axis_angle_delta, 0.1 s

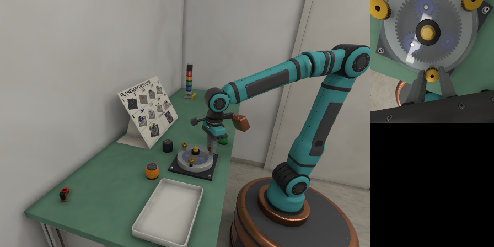R 441 227 69, 0 0 -100, 69 -73 1, 24. Camera 281 969 537, 32 -85 -42, -93 -37 4

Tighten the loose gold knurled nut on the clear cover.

position: 0.0 0.1 0.1; gripper: 0.0
